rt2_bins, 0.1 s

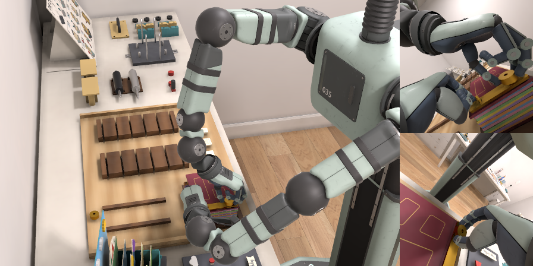R 366 -75 85, 0 0 -100, -87 49 0, 21, tips 12 22 104, 20 55 106, 6 56 105, -8 34 55. L 436 -112 75, -34 -50 -80, 7 83 -55, 0, tips 18 -37 68, 16 -33 101, 5 -36 63, -8 -34 56. Base. Camera 905 812 1087, -36 -71 -60, -89 45 1

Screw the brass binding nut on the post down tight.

0 128 128 127 128 128 93 248 129 135 125 127 125 127 128 125 126 128 128 126 128 127 128 128 128 128 255 128 128 128 128 128 128 128 128 128 128 128 128 128 128 128
